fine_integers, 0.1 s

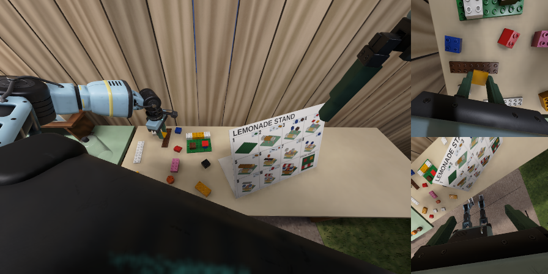R 337 -142 1252, 0 0 -100, 0 -100 0, 110. L 490 386 833, 0 0 -100, -99 -12 0, 31. Base. Head 20 52. Camera 146 26 1376, 58 21 -79, 34 -94 0
33722,-14188,125236,31409,-11,-28,11000,49017,38586,83300,-23541,20790,34,3090,0,0,0,3507,9065

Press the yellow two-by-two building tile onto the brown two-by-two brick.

33719,-14202,125227,31415,-11,-26,11000,49174,33580,83598,-24462,19749,-42,20,5,9,-2,3504,9061
